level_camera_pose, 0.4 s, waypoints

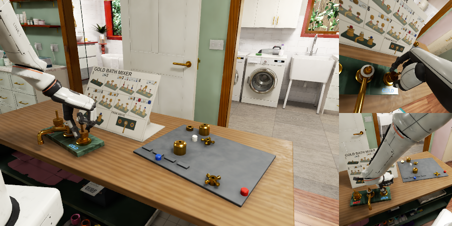R -333 388 787, 0 100 1, 86 0 51, 10, tips 5 44 177, 39 87 179, 9 63 99, -14 59 89, -31 58 80. Base. Camera 464, 1 36 93, 100 -2 0
R417597447500600501586500551010t500500500i500500500m500500500r500500500l500500500 B500500500

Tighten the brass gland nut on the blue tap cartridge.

R417597447500600501586500551003t520512495i486489495r500500499l501500499 B499500500
